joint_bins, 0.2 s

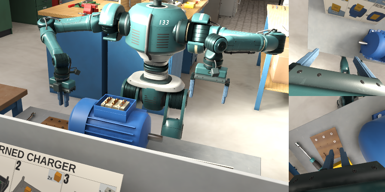R joints 60 76 -81 121 -106 77 55, 346 -326 147, -1 0 -100, 14 99 0, 20. L joints 108 73 -99 119 -81 94 -134, 378 316 325, 0 -1 -100, 0 -100 1, 110. Torso joints 459. Base. Camera 1507 409 850, -86 -26 -44, -31 95 5

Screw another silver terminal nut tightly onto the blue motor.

113 120 117 110 112 107 107 46 128 128 128 128 128 128 128 255 128 128 128 128
